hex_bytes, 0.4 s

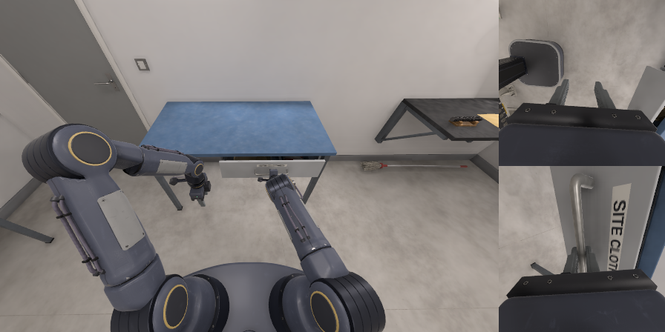R 149 882 706, -1 59 81, -1 -81 58, 14. L -206 662 389, 0 100 0, -1 0 100, 50. Base. Camera 960, 0 75 66, 100 0 0

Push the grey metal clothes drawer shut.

8008E59447D47FD7FBE8F8008008008008008008C7800800800
